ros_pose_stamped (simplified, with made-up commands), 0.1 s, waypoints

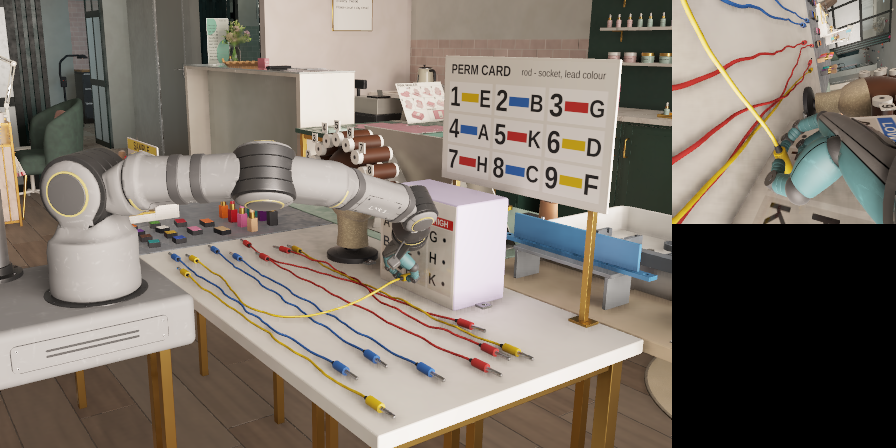R 636 -35 38, 47 0 -88, 0 100 0, 2, tips 16 29 89, 18 49 92, 5 38 53. Base. Camera -204 -1055 486, 53 81 -25, 83 -55 0
pose: {position: {x: 0.6358, y: -0.0348, z: 0.0385}, orientation: {x: 0.000, y: 0.970, z: 0.001, w: 0.241}}
gripper: {position: 0.0020}
thumb: {thumb_x: 0.0162, thumb_y: 0.0286, thumb_z: 0.0893}
index: {index_x: 0.0183, index_y: 0.0488, index_z: 0.0916}
middle: {middle_x: 0.0051, middle_y: 0.0376, middle_z: 0.0528}
base: {forward: 0.0000, left: 0.0000, turn_left: 0.000}

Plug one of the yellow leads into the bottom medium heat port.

pose: {position: {x: 0.6563, y: -0.0364, z: 0.0385}, orientation: {x: 0.002, y: 0.970, z: 0.000, w: 0.243}}
gripper: {position: 0.0000}
thumb: {thumb_x: 0.0177, thumb_y: 0.0488, thumb_z: 0.0769}
index: {index_x: 0.0202, index_y: 0.0288, index_z: 0.0763}
middle: {middle_x: 0.0051, middle_y: 0.0371, middle_z: 0.0530}
base: {forward: 0.0002, left: -0.0006, turn_left: 0.000}
